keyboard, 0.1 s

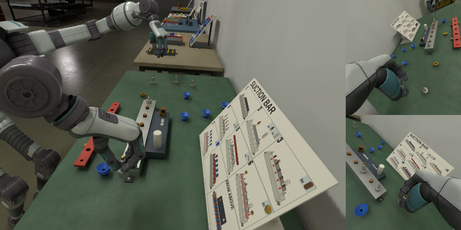R -106 357 329, 0 100 -1, 96 0 29, 1, tips 22 47 153, 34 71 154, 9 66 153. L -68 312 1130, 0 100 1, -66 -1 75, 19, tips 22 -38 153, 34 -78 155, 9 -78 155. Base. Camera 497, 3 54 84, 100 -5 0

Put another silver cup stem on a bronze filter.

R> r5 w24 x1 L> x1
